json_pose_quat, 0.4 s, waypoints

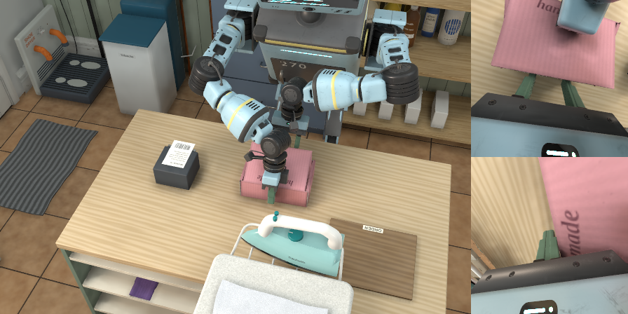R 607 -11 40, 24 0 -97, -97 -2 -24, 0. L 446 -2 108, 25 -5 -97, 3 -100 6, 50. Base. Camera 1638 224 1363, -65 -22 -73, -28 96 -4
{"right": {"position": [0.607, -0.011, 0.040], "rotation": [0.087, -0.710, 0.694, -0.087], "gripper": 0.000}, "left": {"position": [0.446, -0.002, 0.108], "rotation": [0.026, 0.991, 0.019, 0.127], "gripper": 0.050}, "base": [0.000, 0.000, 0.000]}

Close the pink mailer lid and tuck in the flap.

{"right": {"position": [0.609, -0.010, 0.030], "rotation": [0.092, -0.712, 0.690, -0.091]}, "left": {"position": [0.439, -0.001, 0.108], "rotation": [0.025, 0.988, 0.023, 0.149]}}
